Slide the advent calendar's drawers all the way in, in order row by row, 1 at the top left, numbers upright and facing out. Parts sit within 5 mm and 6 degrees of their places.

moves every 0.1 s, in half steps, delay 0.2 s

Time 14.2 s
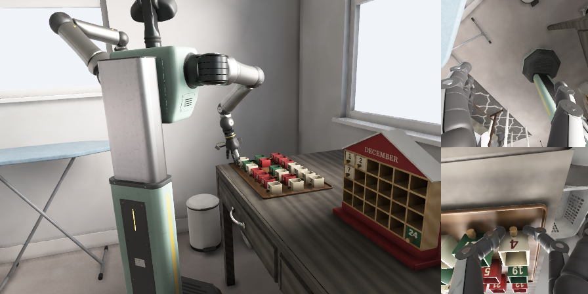C514 R520626657520598504475502597024t500478645i523603629m500520646r477603629e541510610 L372528669500600500592500460126t500576645i523426647m500426647r477426647e329441608

R503502492t500505500m500495500 L501498496
Rt500505500m500495500
Rt500505500m500495500
Rt500505500m500495500
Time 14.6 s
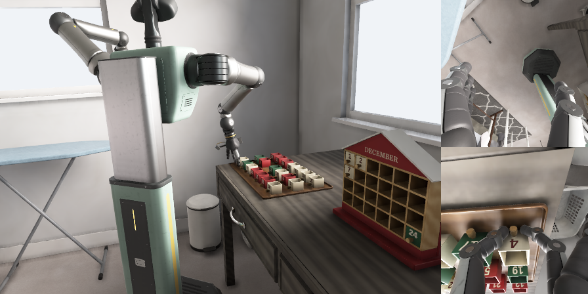C514 R520626657520598503475502597015t500483645i523603629m500516646r477603629e541510609 L372528669500600500592500460126t500576645i523426647m500426647r477426647e329441608

Rt500505500m500495500
Rt500505500m500495500
Rt500505498i500499501m500493497r500499501
R501502498t500513493i500496503m500480490r500496503
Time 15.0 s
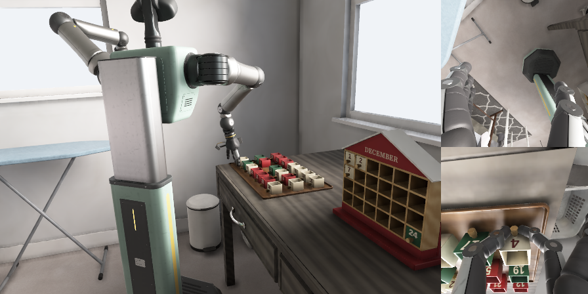C514 R520626657521598503475502597010t500485645i523603629m500513647r477603629e541510609 L372528669500600500592500460126t500576645i523426647m500426647r477426647e329441608

R502494497t500521489i500494505m500470482r500494505
R501484498t500522488i500494505m500469481r500494505
R501484498t500516492i500494505m500475487r500494505
Rt500510496i500494505m500484493r500494505
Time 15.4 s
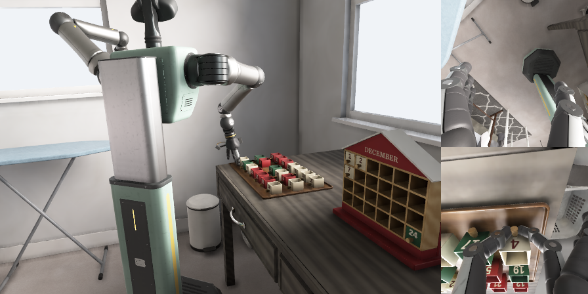C514 R520626657521598503475502597006t500487644i523599632m500511646r477599632e541510609 L372528669500600500592500460126t500576645i523426647m500426647r477426647e329441608

Rt500509497i500493505m500485494r500493505
Ri500493504r500493504
R501494498t500510496i500493504r500493504
R501476498i500493504r500493504
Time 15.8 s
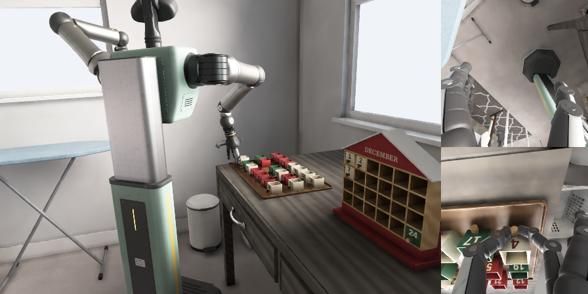C514 R520624657521598503475502597007t500487645i523590638m500511646r477590638e541509609 L372528669500600500592500460126t500576645i523426647m500426647r477426647e329441608

R501454496i500493504r500493504
R508436481i500493504r500493504
R514430461i500493503r500493503
R524446434500498500500t500511495m500483492e550456462 Le504498505
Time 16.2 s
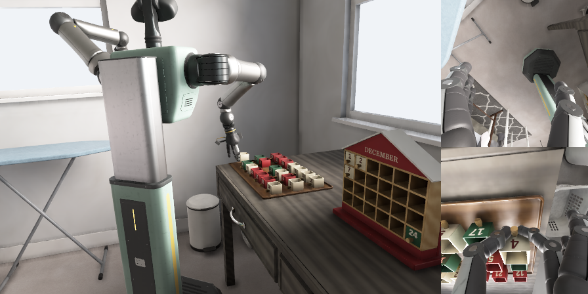C514 R521616655520598503475502597007t500487645i523582643m500511646r477582643e545503608 L372528670500600500592500460126t500576645i523426647m500426647r477426647e329441608

R532470408t500514494m500480490
R537486397t500512495i500499501m500482492r500499501
R538494395t500510496m500485493
R537496397500498500500
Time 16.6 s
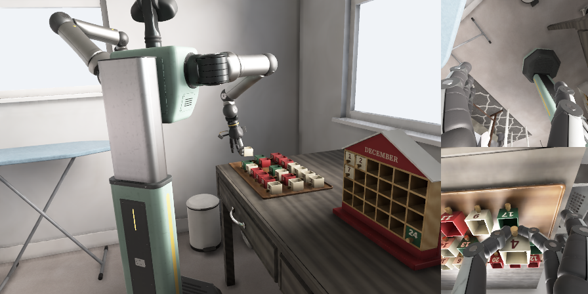C514 R527608638520598504474502597006t500487645i523578645m500511646r477578645e558496597 L372528669500600500592500460126t500576645i523426647m500426647r477426647e329441608

R535496396e551494433
R535496396e547490428
R535496396498500499500
R535498396498498499500
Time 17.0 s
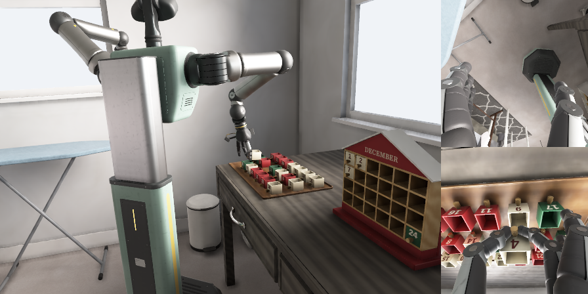C514 R535607615520598504473501596007t500487645i523578645m500511646r477578645e570494581 L372528669500600500592500460126t500576645i523426647m500426647r477426647e329441608

R536496398e544514397
R537498397e541524380
R539498393
R536496394500498500500
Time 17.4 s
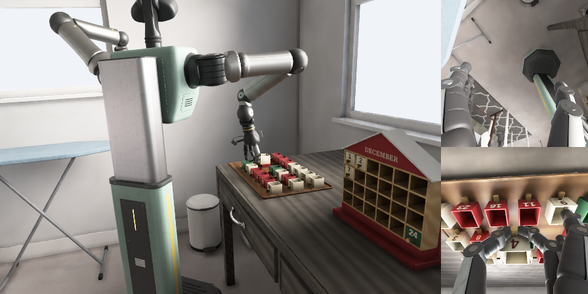C514 R542607593520598504472502596007t500487645i523578645m500511646r477578645e580497558 L372528669500600500592500460126t500576645i523426647m500426647r477426647e329441608

R535496396e508524336
R532496396e487532324 Le501500506
R532498393t500511495m500483492
R537496392498500499500t500510496m500485493e440504318
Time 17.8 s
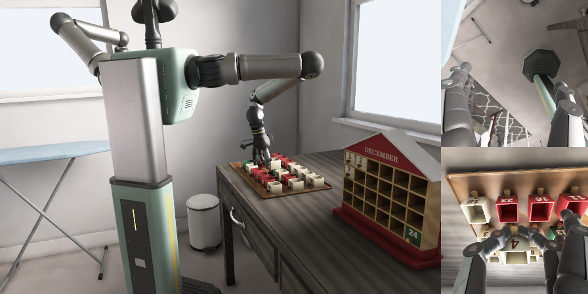C514 R550606571520598505471501596007t500487645i523577645m500511646r477577645e582503521 L372528669500600500592500460126t500576645i523426647m500426647r477426647e329442608

R536498394498498499500
R536494394
R533496394
R533496394e367488375
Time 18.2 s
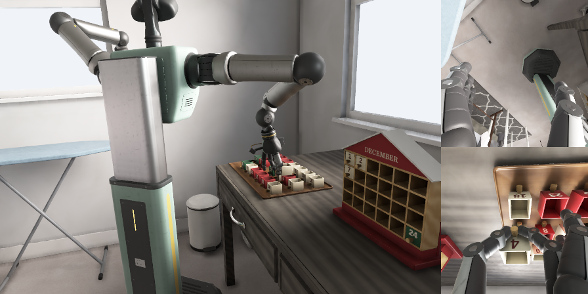C514 R558606548520598504471502596007t500487645i523577645m500511646r477577645e564503482 L372528669500600500592500460126t500576645i523426647m500426647r477426647e329441609

R533496394498498499500e369490398
R533494399e379486425
R532492396500498500500e398458447
R531490395e424426470
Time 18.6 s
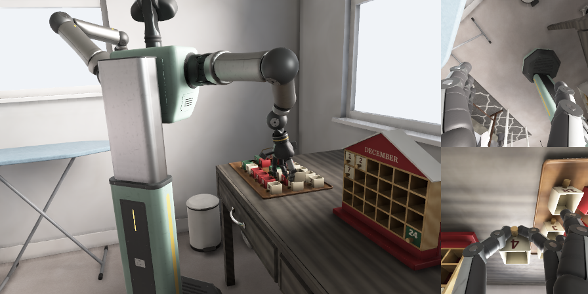C514 R566605526520598504470502595007t500487645i523577645m500511646r477577645e537500459 L372528669500600500592500460126t500576645i523426647m500426647r477426647e329441609

R532484396502496497500e446406490
R534480400502496494500e462402503
R533474399502496494500e474404514
R531470402503496492500e483410522
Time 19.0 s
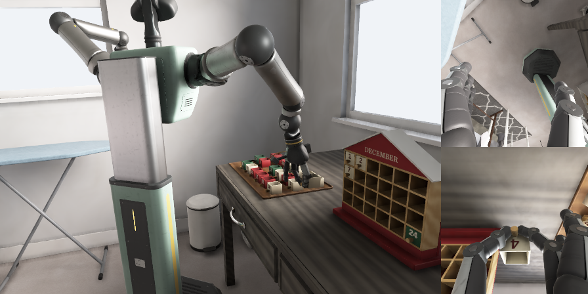C514 R572602506521598505468502595007t500487645i523577645m500511646r477577645e526487455 L372528669500600500592500460126t500576645i523426647m500426647r477426647e329441609

R531468402503494492500e487420525
R532466403503494492500e499430530
R532464403503496492500e507442532
R531466402503496492500e510456528
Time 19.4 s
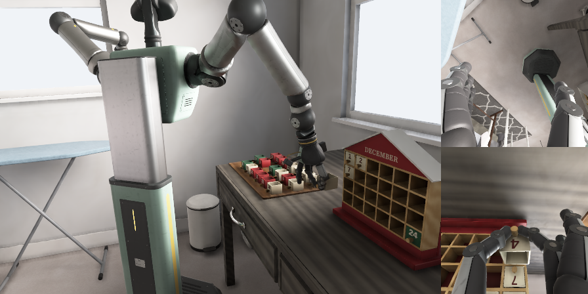C514 R581595482527596508464502593007t500487645i523577645m500511646r477577645e522463461 L372528669500600500592500460126t500576645i523426647m500426647r477426647e329441609

R531466402504494491500e513468523
R531466402504494491500e525478524
R531466405503496492500e533486523
R533470416503496492500e535498517
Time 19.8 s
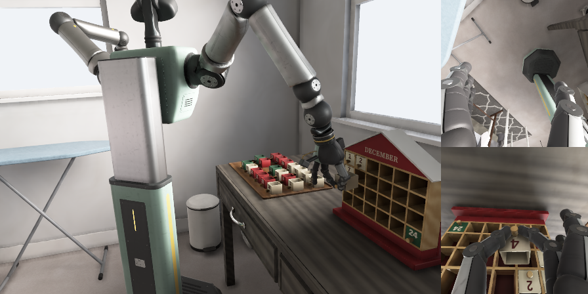C514 R588587460532594512461502592007t500487645i523577645m500511646r477577645e526455467 L372528669500600500592500460126t500576645i523426647m500426647r477426647e329441609

R536474430502496494500e532508510
R538482458501498496500e525514505
R536490486
R523496499
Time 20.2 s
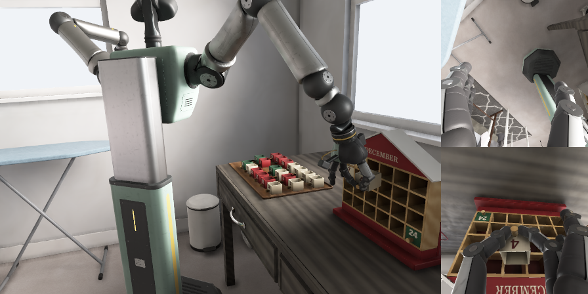C514 R596582446535592514458502591007t500487645i523577645m500511646r477577645e532456469 L372528669500600500592500460126t500576645i523426647m500426647r477426647e329441609

hold
hold
hold
hold
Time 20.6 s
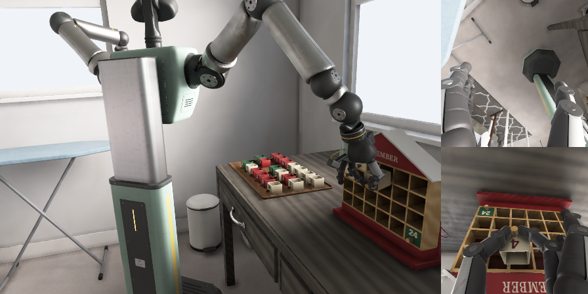C514 R599582445536592514458502591007t500487645i523577645m500511646r477577645e534457470 L372528669500600500592500460126t500576645i523426647m500426647r477426647e329441609

hold
hold
R499500502
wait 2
R497498501
hold
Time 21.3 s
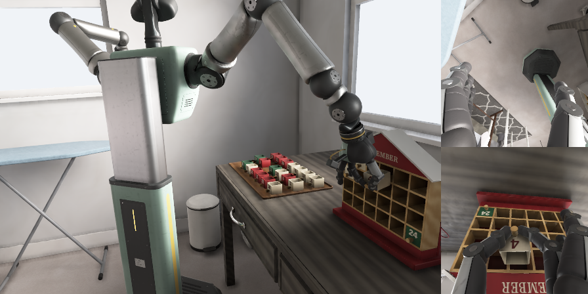C514 R599582446536592514458502591007t500487645i523577645m500511646r477577645e534457470 L372528669500600500592500460126t500576645i523426647m500426647r477426647e329441609

R496498502
R493498510501500498500
R491498516501500496500
R491500516501502496500
R493500510
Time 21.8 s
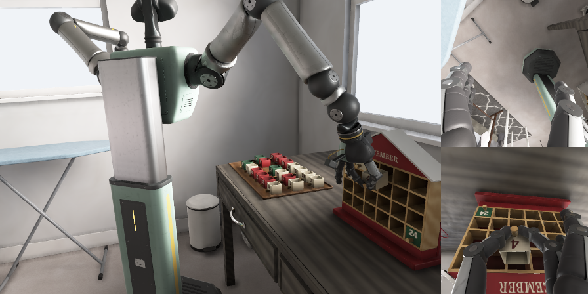C514 R598582447537592514459502591007t500487645i523577645m500511646r477577645e533456470 L372528669500600500592500460126t500576645i523426647m500426647r477426647e329441609

hold
R499498502
hold
hold
R511494502498500499500
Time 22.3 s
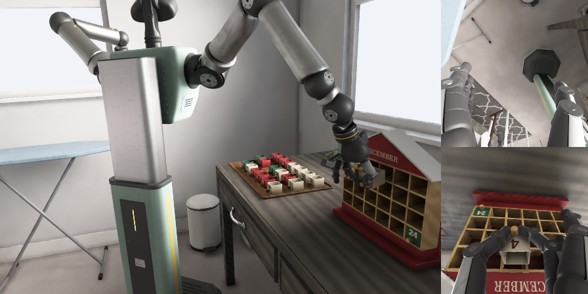C514 R598582449538591514459503591007t500487645i523577645m500511646r477577645e532455470 L372528669500600500592500460126t500576645i523426647m500426647r477426647e329441609

R523490506
R524492507
R518498505
R509506497
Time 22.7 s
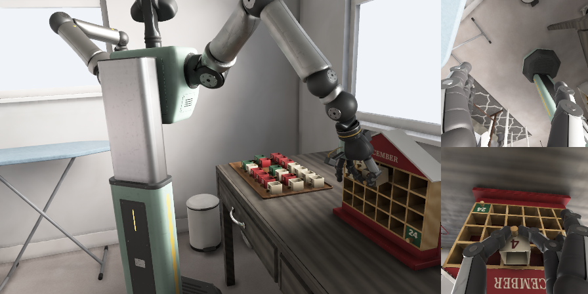C514 R601580450539591513459504591007t500487645i523577645m500511646r477577645e534455471 L372528669500600500592500460126t500576645i523426647m500426647r477426647e329441609

R506508492
R506504495
R506498502498502503500
R509492511496510509500
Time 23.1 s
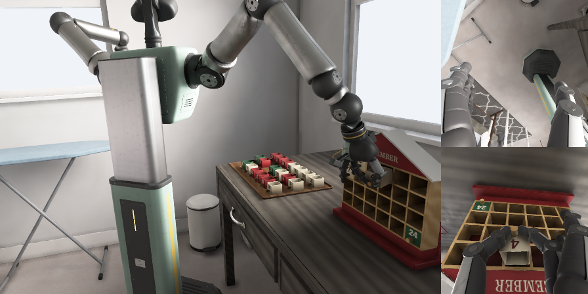C514 R603582449538591514459504591007t500487645i523577645m500511646r477577645e535457470 L372528669500600500592500460126t500576645i523426647m500426647r477426647e329441609

R512488518494516513500
R514486519494518515500
R513486516494516515500
R508492510498510511500
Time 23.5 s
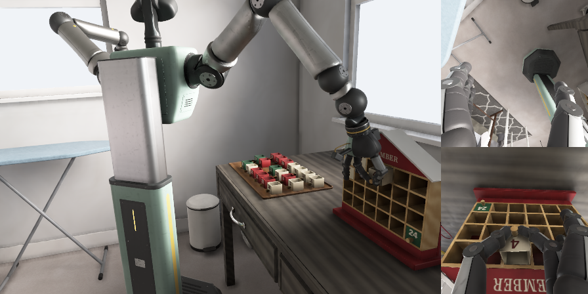C514 R606580452531595507468504595007t500487645i523577645m500511646r477577645e540454476 L372528669500600500592500460126t500576645i523426647m500426647r477426647e329441609

R501496503
hold
hold
hold
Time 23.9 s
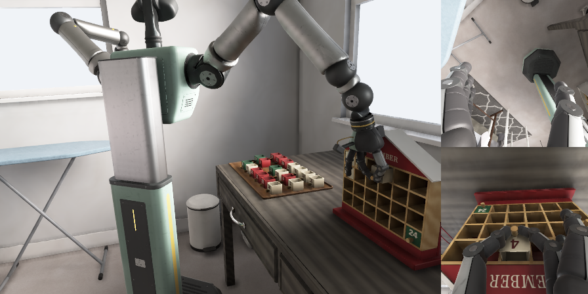C514 R607579453527596504472503596007t500487645i523577645m500511646r477577645e542453478 L372528669500600500592500460126t500576645i523426647m500426647r477426647e329441609

hold
R504500501504494491500t500505498m500492497
R511500502508488481500t500501500m500499500
R512498503511486476500t500499500m500501500
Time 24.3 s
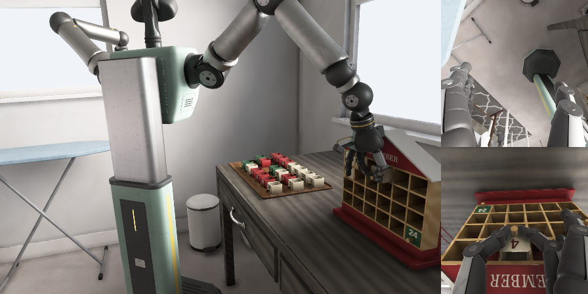C514 R607579453529595506471503596007t500487645i523577645m500512646r477577645e541453477 L372528669500600500592500460126t500576645i523426647m500426647r477426647e329441609

R512498503513486475500
R512500503513486475500t500499499m500500499
R512500503514486473500t500499500m500501500
R509500504513486475500t500496500m500504500
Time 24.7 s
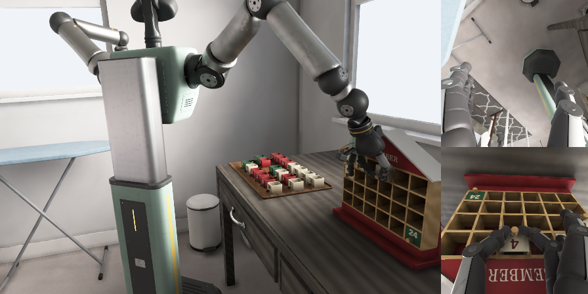C514 R611579454545588518461501592010t500485645i523577645m500513646r477577645e534458469 L372528669500600500592500460126t500576645i523426647m500426647r477426647e329441609

R508500503510488478500t500495500m500504500
R503500502506492485500m500503500
Ri500502499r500502499
hold
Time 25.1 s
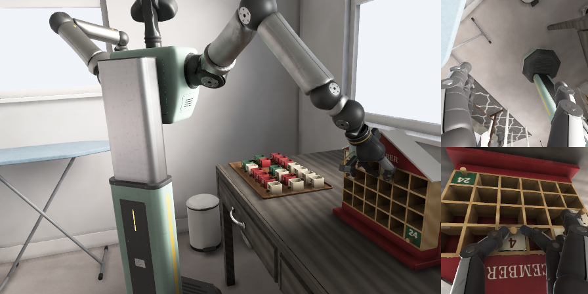C514 R613579455556578528454501589017t500482645i523577645m500517646r477577645e528465462 L372528669500600500592500460126t500576645i523426647m500426647r477426647e329441609

Rt500499500
hold
hold
R474502502t500495500i500512494m500504500r500512494
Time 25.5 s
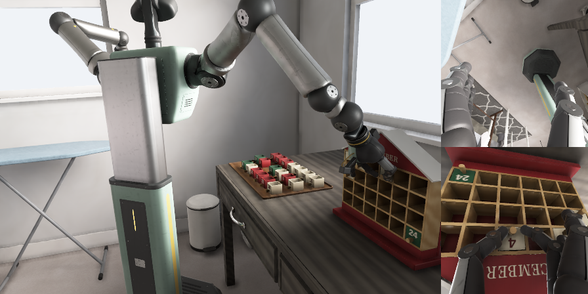C514 R613579455556578529453501589018t500481645i523579645m500517646r477579645e528465462 L372528669500600500592500460126t500576645i523426647m500426647r477426647e329441609

R451506508499500502500t500493500i500514492m500505500r500514492
R442514531497502508500t500495500i500514492m500505500r500514492e514466522
R448524559493504514500t500498500i500510493r500510493e544456542
R456534579490506518500i500510492r500510492e563458557
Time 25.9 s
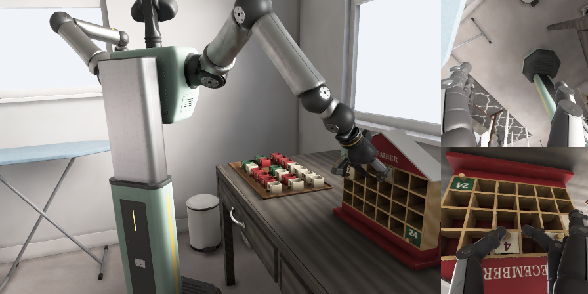C514 R605581458554579527454501589027t500476645i523591638m500521646r477591638e528461464 L372528669500600501592500460126t500576645i523426647m500426647r477426647e329441609

R461536592492508519500e561468556
R462538595492508519500
R462536591492506519500i500504496r500504496
R460536591492506519500
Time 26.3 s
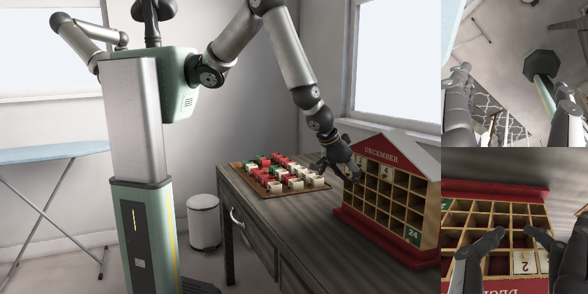C514 R596589476545587519459501591029t500475645i523598633m500522646r477598633e539454475 L372528669500600500592500460126t500576645i523426647m500426647r477426647e329441609

R461534589492506519500i500503498r500503498
R461536592492506519500
R461534592492506519500i500504496r500504496
R460530594493506517500i500503497r500503497
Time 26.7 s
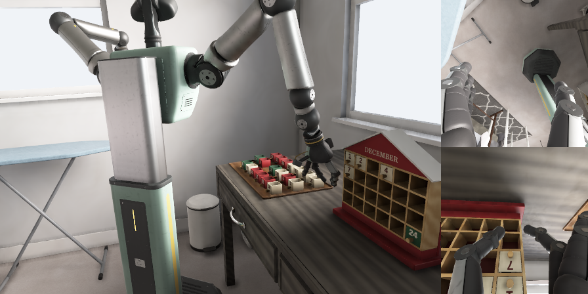C514 R587597496533594511463502593029t500475645i523599632m500522646r477599632e548455482 L372528669500600500592500460126t500576645i523426647m500426647r477426647e329441609

R460526594494506515500
R460522594497504512500
R458518593499504509500
R456512596
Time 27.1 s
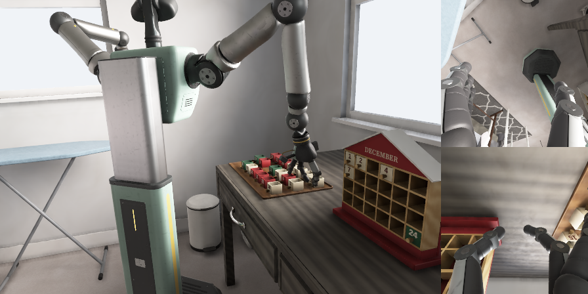C514 R578603517522597506466502594029t500475645i523602629m500522646r477602629e557461488 L372528669500600500592500460126t500576645i523426647m500426647r477426647e329441609

R459506595499502502500
R458504597500502500500
R458504593500502500500
R457504594500502500500
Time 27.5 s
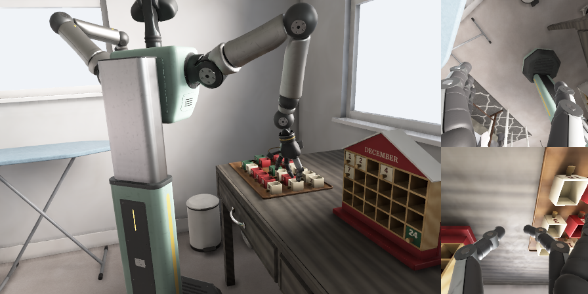C514 R570605535520598505468502595029t500475645i523602629m500522646r477602629e564468491 L372528669500600500592500460126t500576645i523426647m500426647r477426647e329441609

R457502594500502500500
R457502594500502500500
R461502589
R470500565498502499500
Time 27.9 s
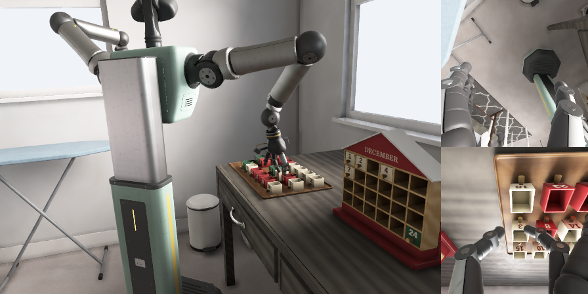C514 R559606559520598505469501595029t500475645i523602629m500522646r477602629e576494502 L372528669500600500592500460126t500576645i523426647m500426647r477426647e329441609

R480500540
R485500529
R485500529
R485500529e507530543
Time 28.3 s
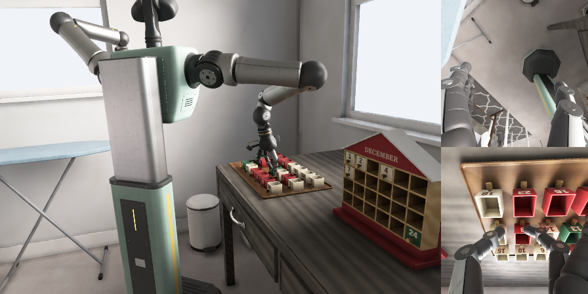C514 R554606571520598504470502595029t500475645i523602629m500522646r477602629e579512512 L372528669500600500592500460126t500576645i523426647m500426647r477426647e329441609

R485500529500502500500e510514546
R485500533e512500557
R483500535e512494564
R484498538e511490566
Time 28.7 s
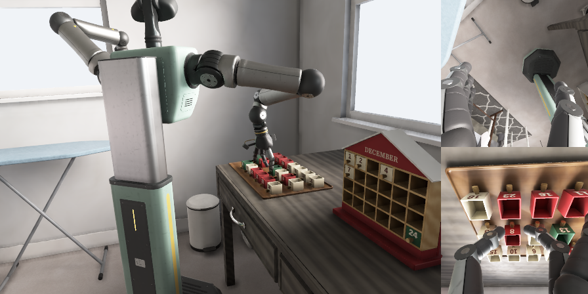C514 R551606577520598504471502596029t500475645i523602629m500522646r477602629e580516519 L372528669500600500592500460126t500576645i523426647m500426647r477426647e329441609

R482500536e506494565
R482500536e503496563
R476500554e500492585
R463500579501502498500e492492621
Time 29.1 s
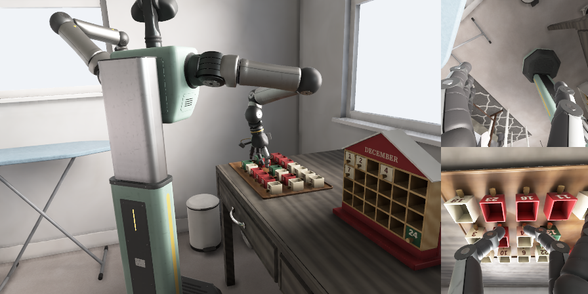C514 R547607586520598504471502596029t500475645i523602629m500522646r477602629e582514536 L372528669500600500592500460126t500576645i523426647m500426647r477426647e329441609

R457502594e483480638
R456502596500502500500e473468632
R455500598e462462627
R454500595e451454621
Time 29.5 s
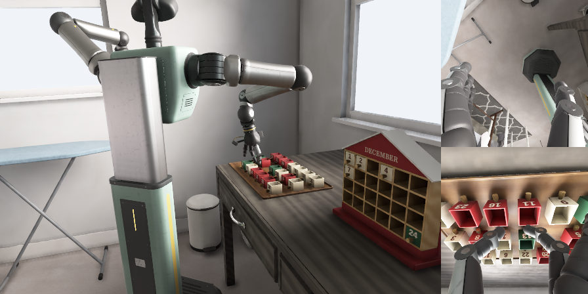C514 R539607605520598504472502596029t500475645i523602629m500522646r477602629e578510563 L372528669500600500592500460126t500576645i523426647m500426647r477426647e329441609

R457502592500502500500e441452615
R457502594e441464600
R461506589502502501500e446492575
R465512580e449510560
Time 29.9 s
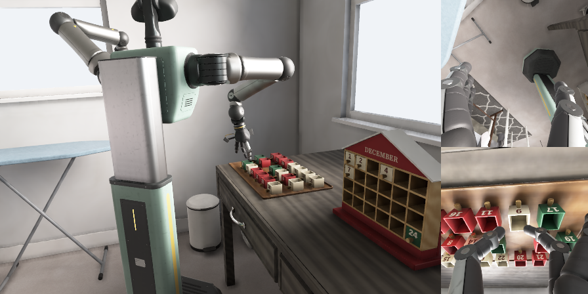C514 R529608626521598503473502596029t500475645i523602629m500522646r477602629e565501588 L372528669500600500592500460126t500576645i523426647m500426647r477426647e329441608

R474526555
R485536529
R495530507
R501512498502500501500
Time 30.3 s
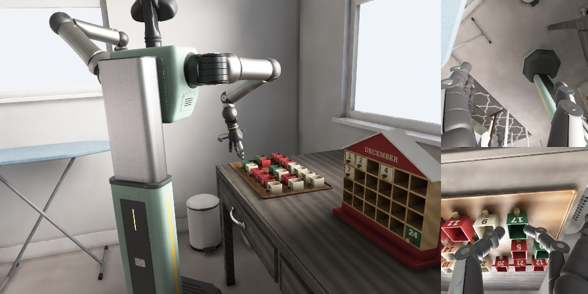C514 R524612639521598503474502597029t500475645i523602629m500522646r477602629e557503597 L372528670500600500592500460126t500576645i523426647m500426647r477426647e329441608

hold
hold
hold
hold
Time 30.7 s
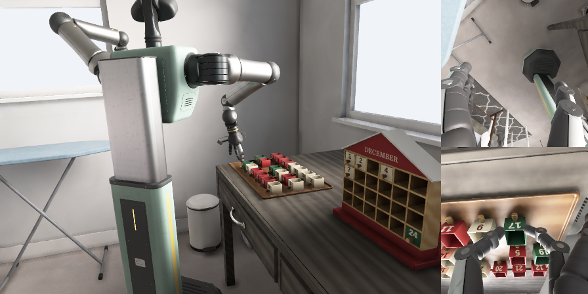C514 R523615639520598504474502597029t500475645i523602629m500522646r477602629e556506598 L372528669500600500592500460126t500576645i523426647m500426647r477426647e329441608

hold
R501498496
hold
hold
R504528498500502500500
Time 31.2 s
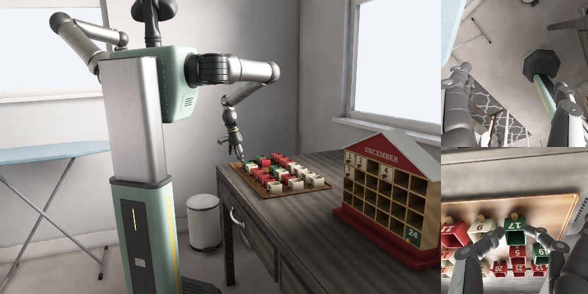C514 R523615639520598504474502597029t500475645i523602629m500522646r477602629e556506598 L372528669500600500592500460126t500576645i523426647m500426647r477426647e329441608

R506554499t500504500m500496500
R506554499m500495500
R506538499t500504500
R504520498t500504500m500495500
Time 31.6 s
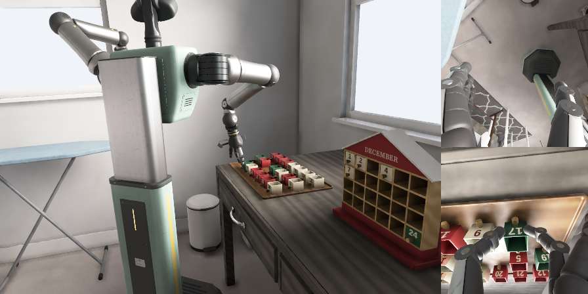C514 R524622639520598503475502597026t500477645i523602629m500521646r477602629e555512598 L372528669500600500592500460126t500576645i523426647m500426647r477426647e329441608

Rt500504500m500495500
Rt500504500
Rt500504500m500495500
Rt500504500m500495500
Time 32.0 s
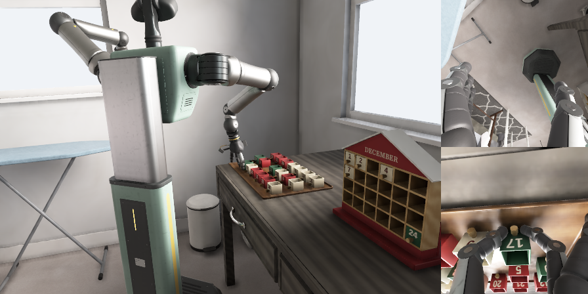C514 R525626640520598504475502597016t500481645i523602629m500515647r477602629e555513598 L372528669500600500592500460126t500576645i523426647m500426647r477426647e329441608

Rt500504500m500495500
Rt500504500m500495500
R501498498t500504498i500500501m500493497r500500501
R501490498t500512495i500495504m500480490r500495504
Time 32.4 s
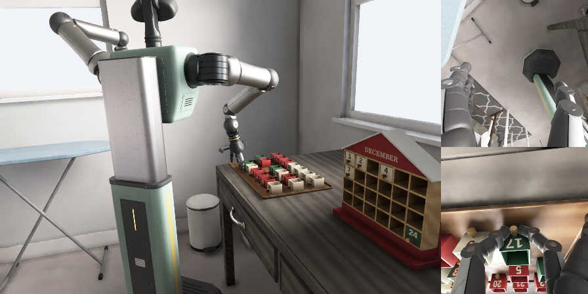C514 R525626640520598504475502597010t500484645i523602629m500512647r477602629e555513598 L372528669500600500592500460126t500576645i523426647m500426647r477426647e329441608

R501482498t500520490i500494505m500470481r500494505e501486503
R499486497t500521489i500492507m500469480r500492507e499484504
R499494497t500517492i500494505m500476487r500494505e498494503
Rt500510496i500495503m500485494r500495503
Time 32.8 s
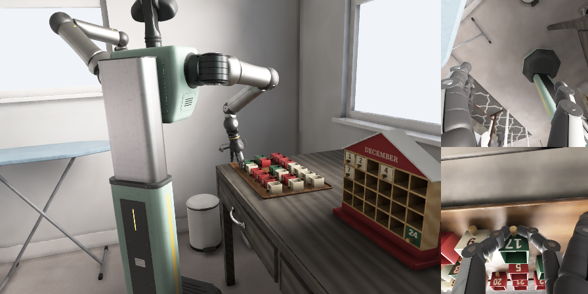C514 R525624640520598504475502597006t500486644i523595635m500509646r477595635e555511598 L372528669500600500592500460126t500576645i523426647m500426647r477426647e329441608

Ri500496503m500486494r500496503
R502496497
R501476498m500485493
R502454497
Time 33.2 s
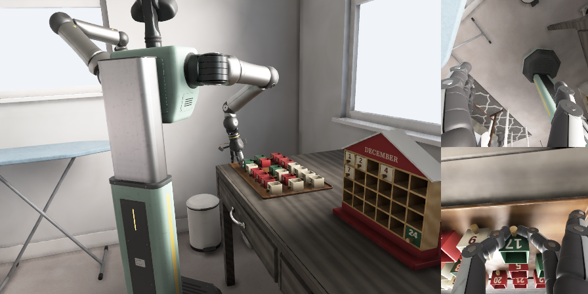C514 R524624640520598504475502597007t500486644i523588641m500510646r477588641e555511598 L372528669500600500592500460126t500576645i523426647m500426647r477426647e329441608

R507438478
R514432459
R525450432t500511496m500483492
R533474409t500513495m500480490e549480439
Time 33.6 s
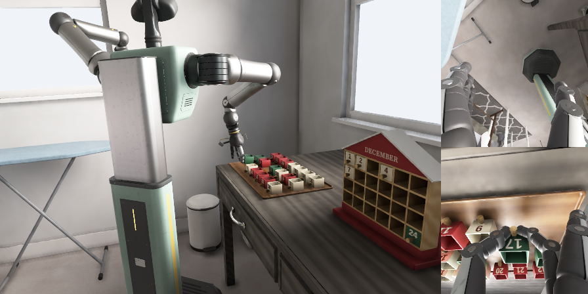C514 R525613637520598504475501597007t500486644i523589640m500510646r477589640e560504594 L372528670500600500592500460126t500576645i523426647m500426647r477426647e329441608

R537490397498498499500t500515493m500477488e548488433
R537496397t500510496i500499500m500485493r500499500e547494428
R537498397e546500418
R536498398e540498413
